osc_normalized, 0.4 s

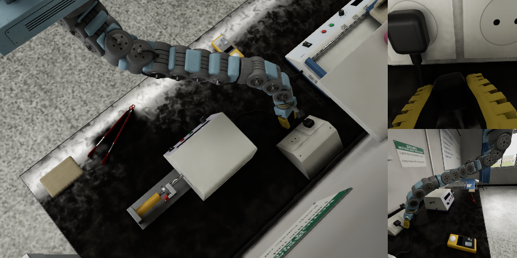R 555 -639 826, 10 -41 -91, -97 -24 1, 30. Base. Camera -83 -774 2284, 21 24 -95, 76 -65 1

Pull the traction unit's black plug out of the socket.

[0.000, 0.000, 0.000, 0.000, 0.000, 0.000, -0.05, 0.000, 0.000, 0.000]
